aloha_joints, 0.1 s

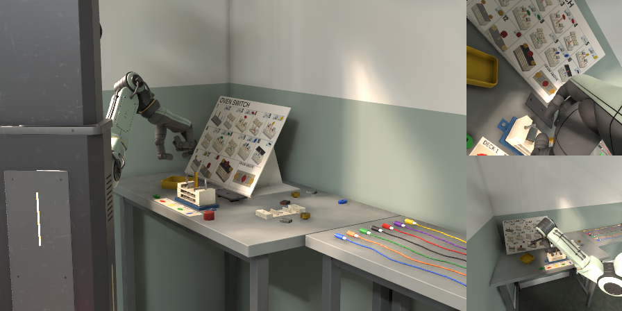R joints 5 18 111 -40 -106 26, 569 -170 124, -19 -18 -96, 57 -82 4, 16, tips 22 31 128, 23 80 130, 8 52 90, -14 48 79. Torso joints 622. Base. Camera -1562 -491 545, 98 7 -19, 7 -100 0
[0.083, 0.309, 1.938, -0.706, -1.853, 0.453, 0.14, 0.022, 0.031, 0.128, 0.023, 0.080, 0.130, 0.008, 0.052, 0.090, -0.014, 0.048, 0.079, 0.622, 0.000, 0.000, 0.000]

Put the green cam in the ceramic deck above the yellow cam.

[0.011, 0.280, 1.946, -0.649, -1.838, 0.628, 0.13, 0.022, 0.032, 0.128, 0.023, 0.078, 0.129, 0.008, 0.052, 0.089, -0.014, 0.048, 0.080, 0.622, 0.000, 0.000, 0.000]
